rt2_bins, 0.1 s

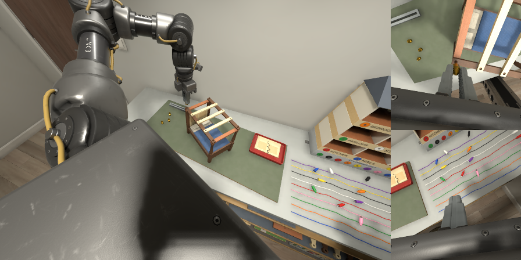R 488 -320 1095, 57 6 -82, 9 -100 -1, 0. L 432 458 1079, 0 0 -100, -22 -98 0, 13. Base. Head 46 53. Camera 102 54 1532, 42 43 -80, 72 -69 0

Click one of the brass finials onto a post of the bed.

0 128 128 128 128 128 128 255 128 128 126 128 128 128 255 128 128 128 128 128
